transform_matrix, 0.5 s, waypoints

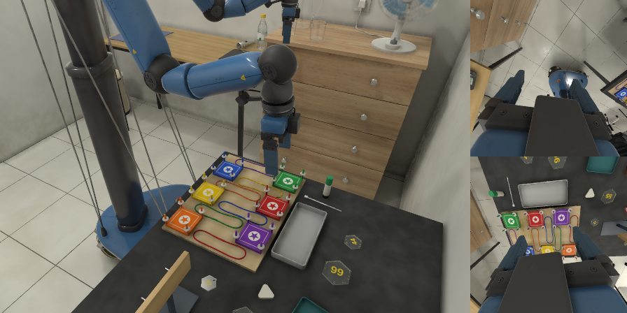R 524 -428 279, 10 1 -100, -30 -95 -4, 94. L 568 377 309, 0 0 -100, 0 -100 0, 94. Base. Camera 473 -1035 739, -7 79 -61, 100 9 1
right matrix: 0.948 -0.302 0.098 0.524 -0.305 -0.952 0.015 -0.428 0.089 -0.044 -0.995 0.279; gripper: 0.094
left matrix: 1.000 0.000 0.000 0.568 0.000 -1.000 0.000 0.377 0.000 0.000 -1.000 0.309; gripper: 0.094
base: 0.000 0.000 0.000

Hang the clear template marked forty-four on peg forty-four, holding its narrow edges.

right matrix: 0.536 -0.795 0.283 0.618 -0.837 -0.545 0.056 -0.428 0.109 -0.267 -0.958 0.293
left matrix: 1.000 0.000 0.000 0.568 0.000 -1.000 0.000 0.377 0.000 0.000 -1.000 0.308
